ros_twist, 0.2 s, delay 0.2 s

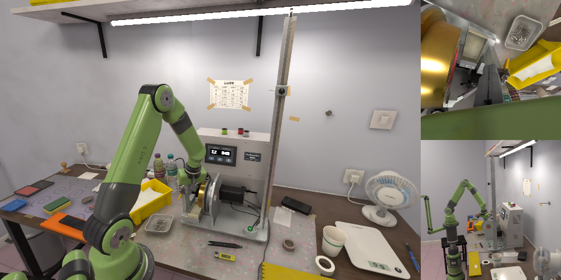R 285 237 154, -8 27 -96, -99 7 10, 0. Camera 45 -399 666, 45 82 -36, 88 -48 0

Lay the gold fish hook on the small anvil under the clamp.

twist: {linear: {x: 0.001, y: -0.004, z: 0.007}, angular: {x: 0.00, y: 0.00, z: 0.00}}
gripper: {position: 0.009}
